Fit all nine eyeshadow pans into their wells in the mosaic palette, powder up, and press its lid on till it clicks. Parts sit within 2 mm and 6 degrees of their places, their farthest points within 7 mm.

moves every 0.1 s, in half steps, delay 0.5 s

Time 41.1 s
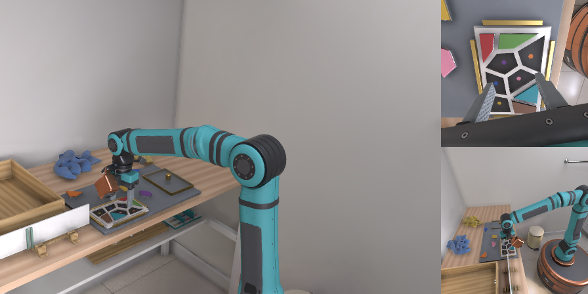C524 R439714602500600499588500452064

R535516565503494499500
R523514541503496499500
R514510520
hold
hold
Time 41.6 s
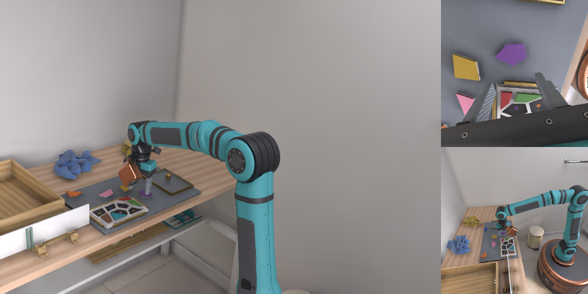C524 R451714626500600499591500459064

hold
hold
R500508500
R498520499500498500500
R498526499
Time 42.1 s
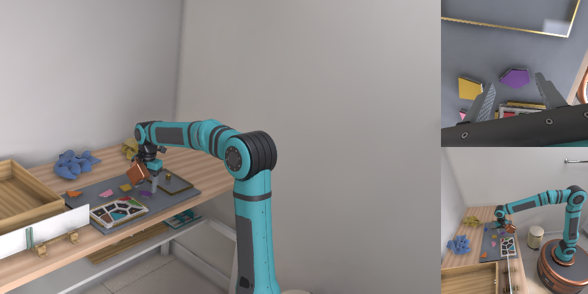C524 R455717633500600500592500461064

R500524500
R501514498
hold
hold
hold
R503498499500500500487
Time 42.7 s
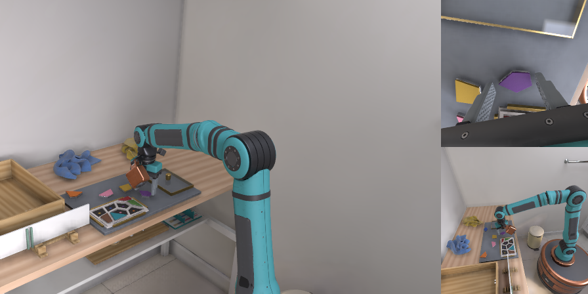C524 R455720633500600500592500462064

hold
hold
hold
R501490498
R501478498
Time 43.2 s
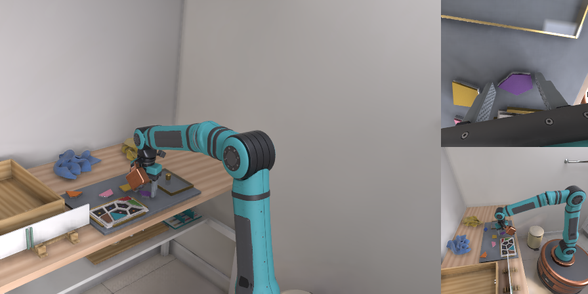C524 R455722633500600500592500462064

R498468495
R492462486
R480464469
R463468445
R449474425
R440480411
R439488408499502502500
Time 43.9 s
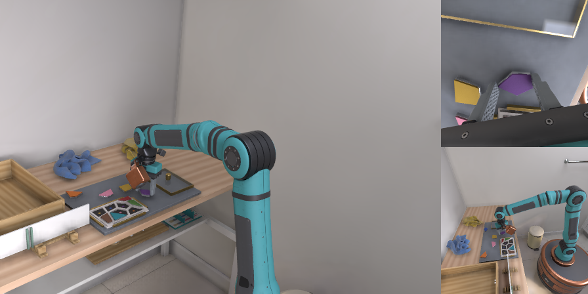C524 R455720633500600500593500462054

R444496412
R452508428
R465516446
R479518466500500500500
R490512481
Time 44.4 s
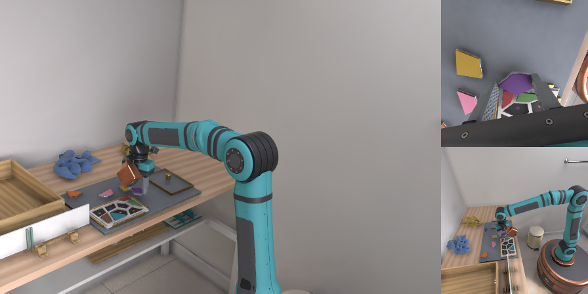C524 R447714622500600500592500462054

hold
hold
hold
hold
R503504499
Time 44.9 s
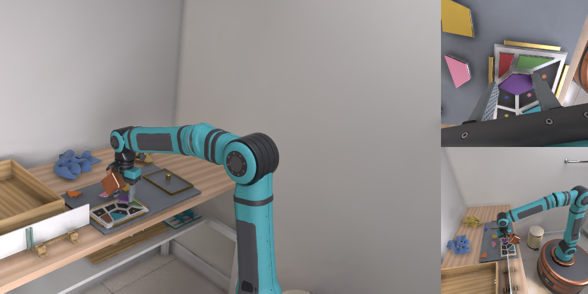C524 R438716609500600500592500461054

R503510499
R503514499
R503514499
R501512498
R500510500
hold
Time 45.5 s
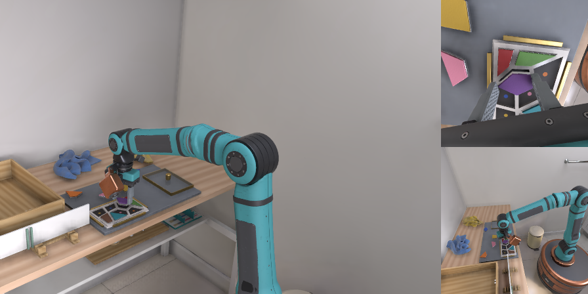C524 R438717608500600500592500461054

hold
R503498499
hold
hold
R503498499500500500504
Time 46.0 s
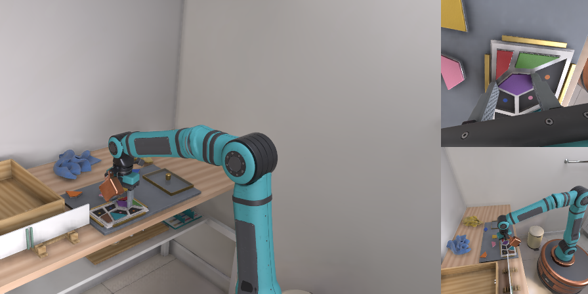C524 R437720608500600500592500461054

hold
R503492499
R503480499
R495470502
R481466504499498502500
R455468511
R422474520500496500500
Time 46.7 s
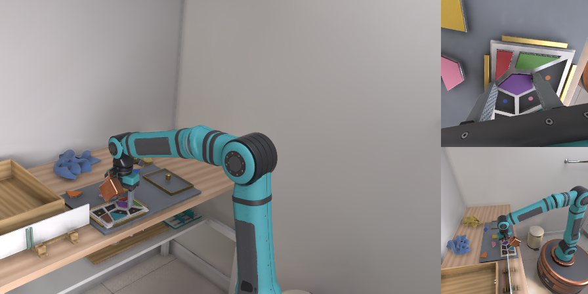C524 R438721608500600500592500461058

R391480527500496500510
R369486534502494501500
R360490537500494500500
R354494536500494500500
R361500535500494500500
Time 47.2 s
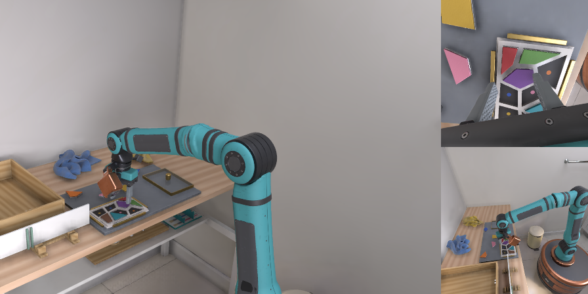C524 R435716608500600500592500462058

R373506531501494503500
R398512525
R425518518501496503500
R453518512
hold
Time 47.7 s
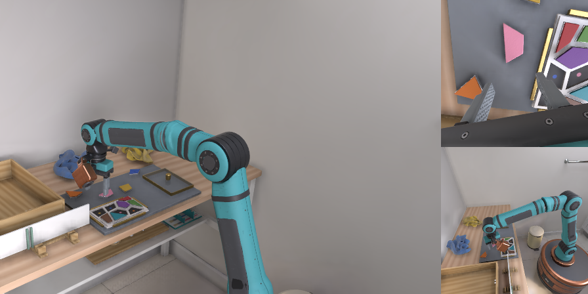C524 R410713615501600500594499465068

hold
hold
hold
R501508498
R501518498
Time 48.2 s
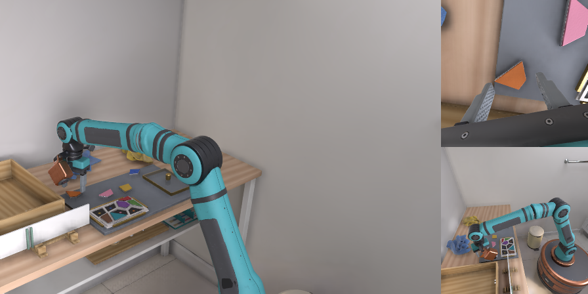C524 R390716619500600500595500468068

R501524498
R503522499
R504514500
R504506500500500500487
R502500501
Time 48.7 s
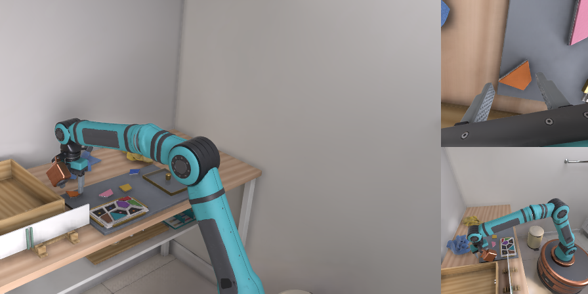C524 R389718620500600500595500468068

hold
hold
R503496499
R503486499
R503474499500502500500
